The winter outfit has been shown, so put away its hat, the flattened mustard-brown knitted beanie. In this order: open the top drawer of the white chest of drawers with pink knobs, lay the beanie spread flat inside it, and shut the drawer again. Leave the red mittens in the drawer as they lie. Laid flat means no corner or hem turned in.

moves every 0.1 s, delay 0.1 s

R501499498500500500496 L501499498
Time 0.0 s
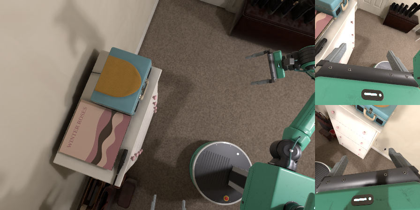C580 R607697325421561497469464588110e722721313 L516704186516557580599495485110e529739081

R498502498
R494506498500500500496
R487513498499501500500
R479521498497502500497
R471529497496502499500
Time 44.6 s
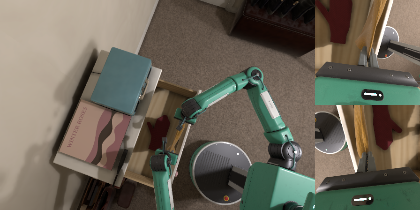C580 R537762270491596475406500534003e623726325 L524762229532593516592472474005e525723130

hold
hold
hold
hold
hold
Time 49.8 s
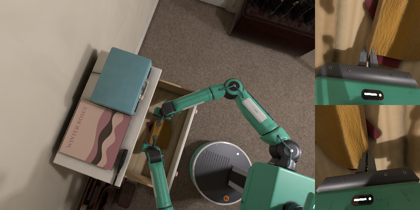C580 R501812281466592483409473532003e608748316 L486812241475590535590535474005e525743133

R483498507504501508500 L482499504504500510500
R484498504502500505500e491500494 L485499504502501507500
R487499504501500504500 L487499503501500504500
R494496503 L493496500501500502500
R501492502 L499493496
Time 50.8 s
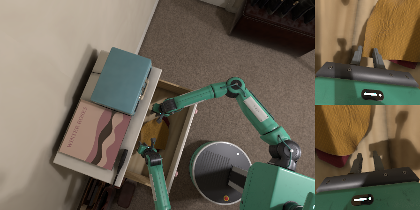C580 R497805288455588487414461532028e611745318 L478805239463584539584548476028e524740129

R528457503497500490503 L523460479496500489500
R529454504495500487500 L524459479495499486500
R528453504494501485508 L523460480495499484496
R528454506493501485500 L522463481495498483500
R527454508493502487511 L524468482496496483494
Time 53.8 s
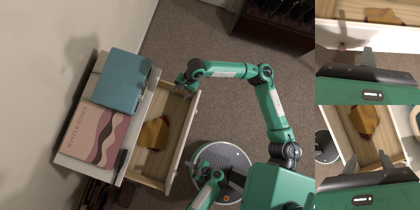C580 R532744307474589463414496551060e635724329 L546784212433570526538502592000e525719130

L501510500503495504500
hold
hold
hold
hold
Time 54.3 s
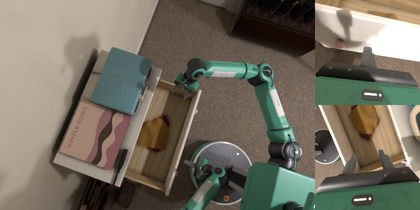C580 R532744307474589463414496551060e635724329 L546789213427564524531500595000e526724136

L498500500
L494500501
L488499502
L483499504
L477499507e498495490
L471499509e498495489
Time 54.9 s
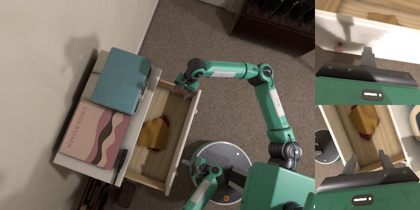C580 R532744307474589463414496551060e635724329 L542789214427565524531500595000e525724134

L465499511e498496488
L457499513e498498488
L452499515e499499492
L449499516e499500494
L448499516e499500495
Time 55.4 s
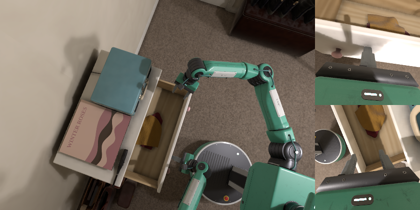C580 R532744307474589463414496551060e635724329 L523789220428565524531500595000e525722129

L448498516e500501500
L449498515
L449498516
L449498516
L449498515e502504512
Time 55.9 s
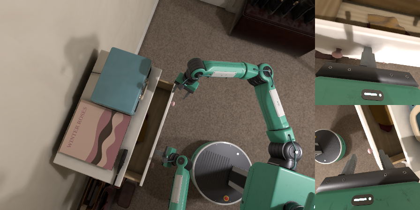C580 R532744307474589463414496551060e635724329 L498789229428565524531500595000e524723128

Re498499499 L453498514
L458498512
L466498510
L473498507
L481498505
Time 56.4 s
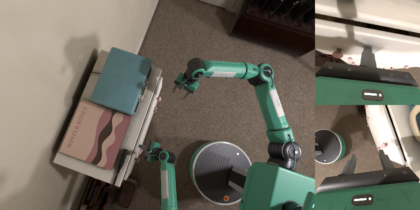C580 R532744307474589463414496551060e635724329 L476789236428565524531500595000e525725134

L486498503
L490498502
L493498501
hold
hold
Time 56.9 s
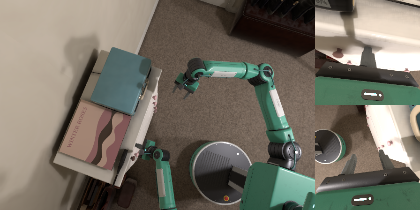C580 R532744307474589463414496551060e635724329 L470789238428565524531500595000e526727136

hold
L500496498501500502520
L506494496501500502540
L518489495
L529486491500500500530
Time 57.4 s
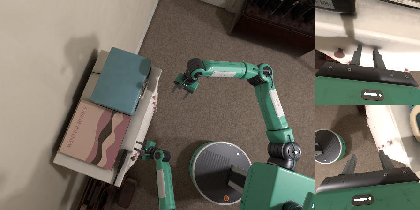C580 R532744307474589463414496551060e635724329 L471788237427564524531500595039e525726135

L537481487
L540480485e500483489
L537482485
L532485487
L524489491
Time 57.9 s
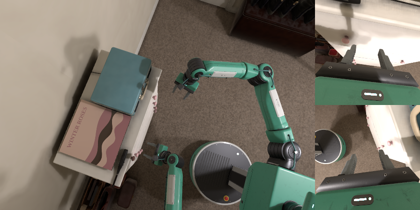C580 R532744307474589463414496551060e635724329 L489779231427564524531500595060e525719128

L515492494
L508496496
hold
hold
hold
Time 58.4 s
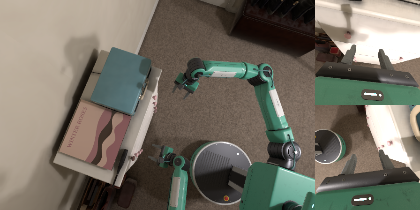C580 R532744307474589463414496551060e635724329 L495776229427564524531500595060e525716126

hold
hold
hold
hold
hold
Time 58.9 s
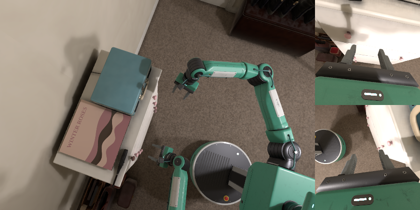C580 R532744307474589463414496551060e635724329 L495776229427564524531500595060e525716126

hold
hold
hold
hold
hold
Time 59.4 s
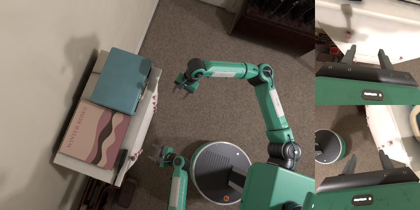C580 R532744307474589463414496551060e635724329 L495776229427564524531500595060e525716126

done
